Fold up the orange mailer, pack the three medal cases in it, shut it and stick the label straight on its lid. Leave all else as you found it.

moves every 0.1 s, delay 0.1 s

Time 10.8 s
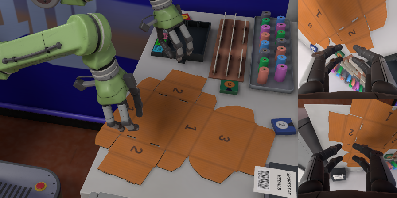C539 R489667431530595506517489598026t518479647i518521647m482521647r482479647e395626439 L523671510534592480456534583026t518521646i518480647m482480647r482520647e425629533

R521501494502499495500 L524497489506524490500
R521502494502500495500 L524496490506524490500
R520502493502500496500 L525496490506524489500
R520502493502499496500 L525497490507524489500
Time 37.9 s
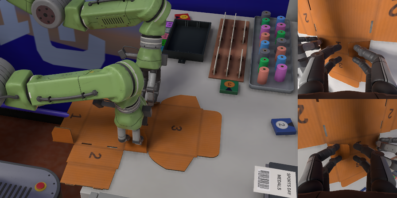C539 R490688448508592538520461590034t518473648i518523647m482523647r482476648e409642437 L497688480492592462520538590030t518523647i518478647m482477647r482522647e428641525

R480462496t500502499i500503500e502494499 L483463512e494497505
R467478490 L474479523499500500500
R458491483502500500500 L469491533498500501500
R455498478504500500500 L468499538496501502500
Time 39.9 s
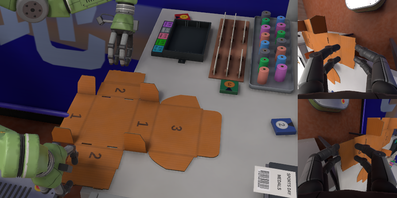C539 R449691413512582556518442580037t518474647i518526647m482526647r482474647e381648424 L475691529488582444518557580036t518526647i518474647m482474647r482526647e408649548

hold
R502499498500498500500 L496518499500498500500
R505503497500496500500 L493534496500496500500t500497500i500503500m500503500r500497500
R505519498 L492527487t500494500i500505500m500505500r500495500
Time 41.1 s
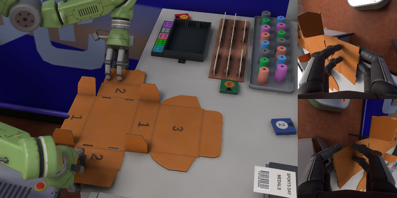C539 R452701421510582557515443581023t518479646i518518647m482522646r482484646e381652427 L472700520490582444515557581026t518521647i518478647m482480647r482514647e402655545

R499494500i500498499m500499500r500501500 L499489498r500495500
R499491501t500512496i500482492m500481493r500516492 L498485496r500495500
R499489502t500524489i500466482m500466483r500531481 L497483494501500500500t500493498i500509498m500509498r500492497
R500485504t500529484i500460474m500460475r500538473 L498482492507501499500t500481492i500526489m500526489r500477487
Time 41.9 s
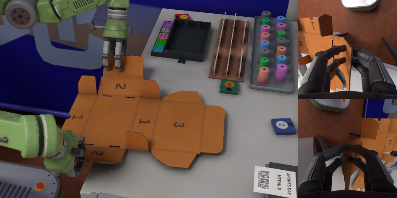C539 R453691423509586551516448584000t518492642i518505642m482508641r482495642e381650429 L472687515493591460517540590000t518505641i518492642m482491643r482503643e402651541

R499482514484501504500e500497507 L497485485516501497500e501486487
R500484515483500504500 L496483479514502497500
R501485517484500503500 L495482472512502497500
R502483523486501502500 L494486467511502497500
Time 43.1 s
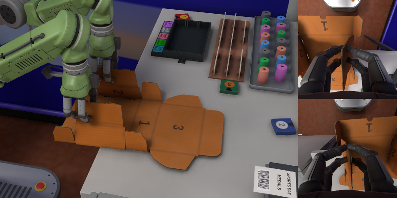C539 R457680451500600501522499597000t518494641i518506643m482508642r482495641e384644446 L468680491499600499520501598000t518503640i518491643m482491644r482504643e403642526

R500501505500499500500 L497502495500502499500t500489494i500533477m500532477r500466475
hold
Rt500513493i500468477m500471480r500530480
B501500500
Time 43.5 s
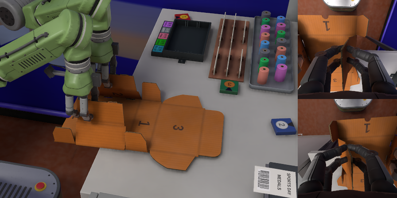C539 R457681453500600500522500598000t518494641i518506643m482508642r482495641e385645447 L467681488501600501521499598000t518503640i518491643m482491644r482504643e403643524

B508499500
L499499500 B520499499
B533499498
Lt500490495 B541499497
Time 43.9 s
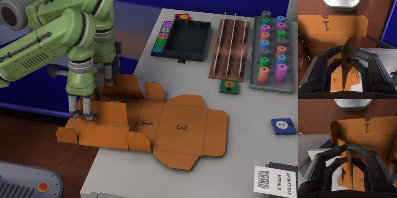C539 R461681452500600500522500597000t518494641i518506643m482508642r482495642e389645446 L471680487501600501521499598000t518503640i518491643m482492644r482504643e407643523

B543499498
Ri500468476 B540499498
B531499498
B517499499
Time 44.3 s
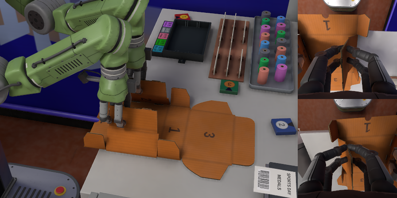C539 R480682447499600500523500597000t518494641i518506642m482508642r482495641e406645442 L491681481500600501522499598000t518503640i518491643m482491644r482504643e425642519

hold
hold
hold
hold
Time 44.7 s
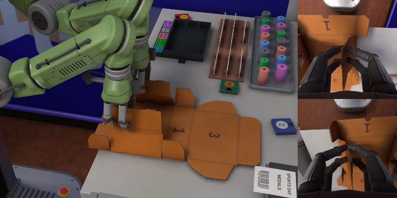C539 R481681446500600500523500597000t518494641i518506643m482508642r482495642e409645441 L491681481500600501522499598000t518503640i518491643m482492644r482504643e428642518

Lt500491496i500534476m500532476r500466476
hold
Rt500512494i500467475m500470479r500530481
hold
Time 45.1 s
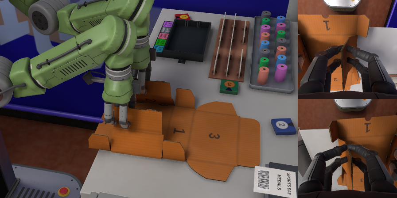C539 R482681446499600500523500597000t518494641i518506642m482508642r482495642e409645441 L492681481500600501522499598000t518503640i518491643m482492644r482504643e429642518

hold
R497495491502500499500t500506497i500482489m500484491r500516492 L501495510498500500500t500495498i500519490m500518490r500481490
R496491482504500499500t500500499i500499500m500500501r500501500e498500496 L504492519496500501500t500500499i500501500m500501500r500499500e498493510
R495492477505499499500t500499500i500501500m500501500r500499500 L505492523494501501500t500501500i500499500m500499500r500501500
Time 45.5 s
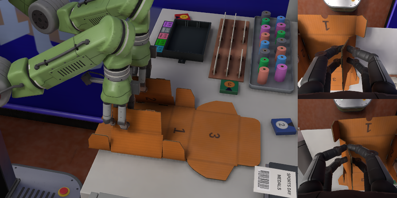C539 R481680444500600502523498597000t518493641i518507643m482508643r482495642e409645440 L492680483500600499521501598000t518504641i518490643m482491644r482504643e429642518

R494494476506499498500t500499500i500501500m500501499r500499500 L504494524493502501500t500502500i500499500m500499499r500501500
R493496475507500498500t500498500i500501500m500501499r500499500 L504497525493501501500t500502500i500499499m500499499r500501500
R494498475508500498500t500498500i500502500m500502500r500498500 L505499525492501501500t500502500i500499499m500498499r500502499
R494501475508500498500t500498500m500502500 L505501525492501502500t500513503i500489501m500490501r500516501
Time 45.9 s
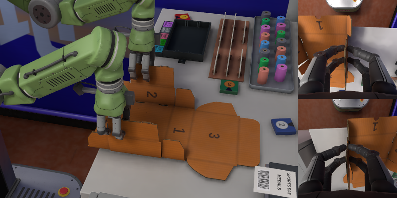C539 R479678433503599511523488597003t518490641i518509644m482510643r482492643e406645435 L495678493498599489522511597002t518506641i518488643m482488644r482507644e427641524

R491503479506500498500t500499500 L505500523493500502500t500520505i500483503m500484502r500523502
R478499494498500497500t500498502i500505501m500504501r500494501 L502484518499500500500t500525505i500478503m500480502r500525503
R465493511489501495500t500494504i500508502m500506503r500492503 L498467509506500498500t500519503i500482502m500482502r500519502
R456490520485501494500t500494503r500492502 L495465493510500497500t500512501i500490501m500488501
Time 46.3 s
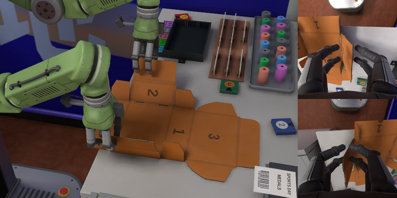C539 R473678428507599514522485596009t518488643i518512644m482513643r482488643e401647433 L497674502496599483522517596044t518530646i518469646m482471646r482530646e428639528

R457491521484501493500t500496503i500501502m500503503r500497503 L495474477510500498500
R472496523488501488500t500501502m500498502r500501502e473506505 L498488463509500498500e507480481
R488502527492500482500e451505499 L500500455508500498500i500499500
R495506529495500478500t500504500i500496500m500494499r500504500e445498491 L501507454
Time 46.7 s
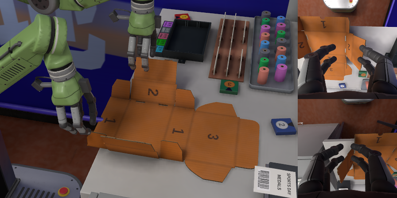C539 R459675437522597494523501597016t518484647i518516646m482517647r482484647e381652438 L495665491500600497523503597059t518537647i518463647m482463647r482537647e429629523

R495505531496500477500t500505500i500496500m500494499r500505500e467496492 L501511456e509496481
R494507531496500477500t500505500i500496500m500494500r500505500 L501521464
R493510529496499476500t500505500i500496500m500495500r500505500 L503530471
R494515525496499477500t500505500i500496500m500495500r500505500 L503538479
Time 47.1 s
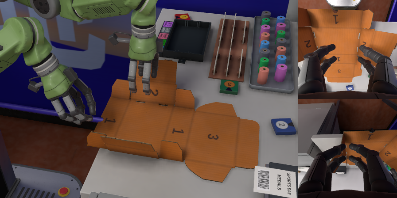C539 R458678449552584487523501597006t518490647i518512646m482510647r482489647e361653431 L496672474500600501523500597059t518538647i518462647m482462647r482537647e433628514

R495521520495500478500t500505500i500496500m500495500r500505500 L503542485
R495525515495500478500t500504500i500496500m500496500r500505500 L501544492
R495526511496499479500i500495500 L500545499
R496516506498499486500t500505498i500493498m500492497r500508497 L499540502
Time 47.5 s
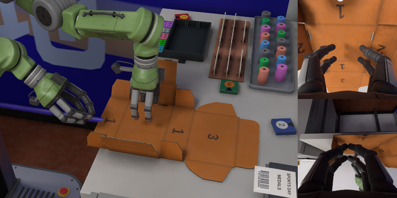C539 R457687457576562481523501597000t518495647i518508647m482506647r482493647e356655415 L497690468500600500523500597059t518538647i518462647m482462647r482537647e435636511

Rt500508496i500490495m500488494r500512494 L499531502
R499500501t500505498i500495497m500493497r500506497 L499517502500500499500
Rm500493497r500506497 L498514503
Rm500494497 L498514503m500499500
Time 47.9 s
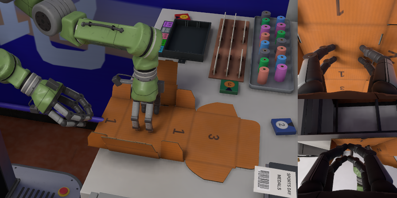C539 R456689458581555481523500597000t518495647i518508647m482505647r482493647e356655410 L498698467502600499523500597059t518538646i518463646m482463646r482538646e434640511

hold
Rt500503498 Lt501500500m500498500
Rr500506497 Li500499502m500498501
R502500500i500495498
R503500500m500495497
